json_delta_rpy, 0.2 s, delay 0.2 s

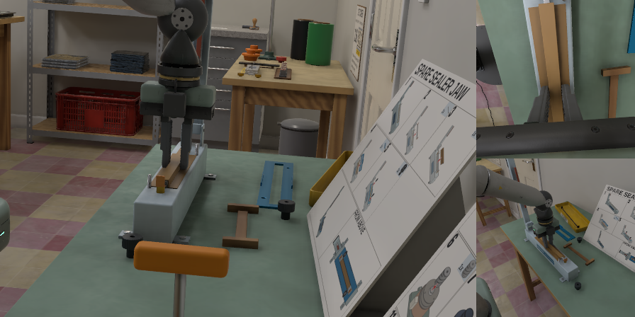R 456 42 76, 0 0 -100, 100 0 0, 17. Base. Camera 624 -1091 360, -6 97 -23, 99 8 7

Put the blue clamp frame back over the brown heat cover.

{"arm": {"position": {"x": -0.2, "y": 0.0, "z": 5.4}, "grip": 0.30}}
